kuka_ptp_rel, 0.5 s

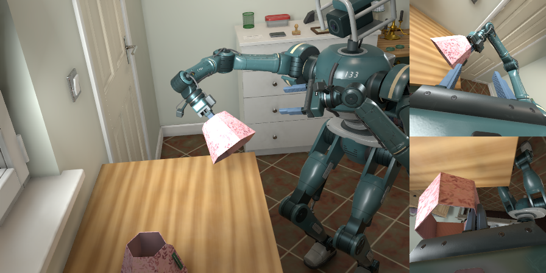R joints 103 38 -98 61 -39 93 65, 530 -177 986, -26 61 -74, -68 -67 -31, 1. L joints 59 39 -32 125 -96 56 -142, 425 21 1109, 35 -91 -22, -74 -41 54, 70. Torso joints 287. Base. Camera 1363 799 1667, -54 -69 -49, -76 65 -8

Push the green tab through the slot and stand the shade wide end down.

R: PTP_REL {A1 4.52, A2 -7.54, A3 -5.20, A4 -2.13, A5 -12.01, A6 2.56, A7 -0.46}
R: GRIP(0.2)
